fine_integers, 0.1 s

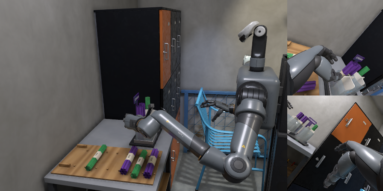R 292 -271 62, 78 1 -62, 62 0 78, 96, tips 17 -13 122, 29 106 123, 6 107 125, -18 107 121. L 578 233 196, 11 -94 -31, -99 -11 -2, 41, tips 16 -18 124, 26 -76 125, 6 -76 125, -13 -41 66. Base. Camera 137 1256 663, 35 -89 -30, -93 -35 -4
29200,-27129,6177,16784,16933,8279,9600,1685,-1273,12193,2906,10597,12349,560,10701,12461,-1797,10679,12108,57764,23323,19644,15297,-13861,11260,4141,1632,-1771,12372,2615,-7572,12489,560,-7552,12484,-1315,-4060,6628,0,0,0

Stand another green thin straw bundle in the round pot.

29177,-27137,6183,16783,16931,8274,9600,1682,-1266,12195,2905,10593,12351,560,10697,12462,-1797,10676,12109,56687,26716,17705,16544,-15046,10349,4137,1640,-1795,12374,2584,-7541,12490,560,-7566,12485,-1319,-4061,6641,0,0,-6
